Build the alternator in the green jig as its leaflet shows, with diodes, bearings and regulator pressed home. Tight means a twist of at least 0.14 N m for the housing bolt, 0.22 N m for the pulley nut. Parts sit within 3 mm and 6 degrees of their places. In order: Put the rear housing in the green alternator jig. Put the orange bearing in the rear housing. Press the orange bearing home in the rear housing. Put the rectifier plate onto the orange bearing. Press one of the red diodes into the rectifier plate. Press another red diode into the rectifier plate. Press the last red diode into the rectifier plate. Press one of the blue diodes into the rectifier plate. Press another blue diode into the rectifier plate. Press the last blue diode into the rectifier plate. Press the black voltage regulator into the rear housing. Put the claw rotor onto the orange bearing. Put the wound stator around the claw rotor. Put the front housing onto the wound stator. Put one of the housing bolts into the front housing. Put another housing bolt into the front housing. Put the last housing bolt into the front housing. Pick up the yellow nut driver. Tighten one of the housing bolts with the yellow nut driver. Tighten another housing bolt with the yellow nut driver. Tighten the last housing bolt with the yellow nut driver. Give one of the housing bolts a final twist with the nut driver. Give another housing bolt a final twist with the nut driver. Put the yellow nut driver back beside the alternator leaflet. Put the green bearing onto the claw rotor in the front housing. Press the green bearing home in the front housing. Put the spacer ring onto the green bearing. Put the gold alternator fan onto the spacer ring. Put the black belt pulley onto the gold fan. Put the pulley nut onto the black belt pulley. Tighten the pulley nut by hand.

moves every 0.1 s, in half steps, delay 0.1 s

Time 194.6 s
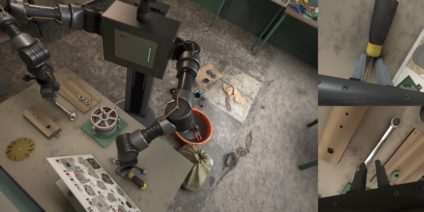C554 R403718397500600500482500598020e361624433 L505745314503600497440500420021e549650346

hold
hold
L500498500
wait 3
R508492494500496500526 L501488502
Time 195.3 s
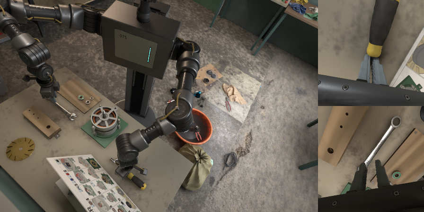C554 R403718397500600500482500598020e361624433 L505745314503600497440500420006e549650346

R518484487500490500500 L501478502501500502500
R534468475500478500500 L497466502501504504500
R550452463500468500500 L494462505499512508500
R562440452500458500500e552448452 L484464512496526515500
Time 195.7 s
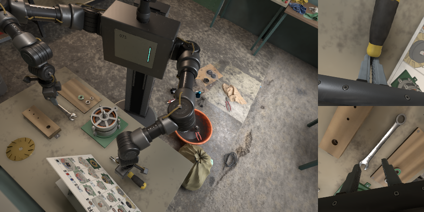C554 R411710391500600500465500594046e366619427 L504738315499600496436497424006e553646346

R570432446500454500500 L477470517493538525500
R576428444500452500500 L468470524489552533500e578478495
R576428444500450500500 L464466529484560539500
R573430444500450500500 L461462531477564539500
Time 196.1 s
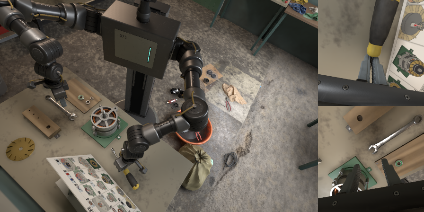C554 R424698381499600500438500578046e379608417 L498732319478597493417477448006e567642345

R573430444502450499500 L458460531472564540500
R573430444502452499500 L458460531468562541500
R573430444499452498500e581450475 L459460532464560539500
R573428444499452498500 L459460532457558539500
